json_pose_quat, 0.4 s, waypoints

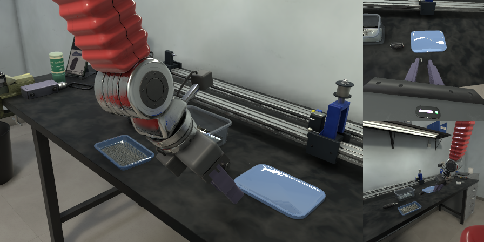R 209 -511 39, 33 -52 -79, -84 -54 0, 30. Camera -323 -431 416, 91 0 -42, 1 -100 1
{"arm": {"position": [0.209, -0.511, 0.039], "rotation": [0.157, 0.829, -0.455, 0.286], "gripper": 0.030}}

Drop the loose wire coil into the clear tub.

{"arm": {"position": [0.233, -0.530, 0.020], "rotation": [0.158, 0.827, -0.458, 0.285]}}
